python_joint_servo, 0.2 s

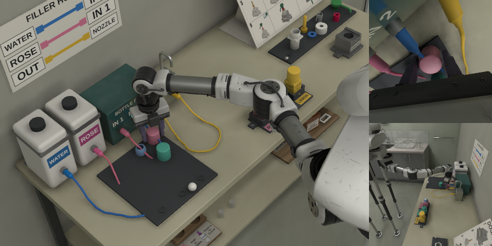R joints 46 90 -91 65 -89 89 -125, 867 -149 33, 0 0 -100, -59 -81 -1, 48. Torso joints 631. Base. Camera 32 884 1426, 40 -58 -72, -86 -51 -7
arm.servo_j([0.804, 1.576, -1.592, 1.138, -1.553, 1.550, -2.179])
arm.gripper.move(0.048)
torso.move(0.631)
base.move(0.000, 0.000, 0.000)

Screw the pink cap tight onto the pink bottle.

arm.gripper.move(0.034)
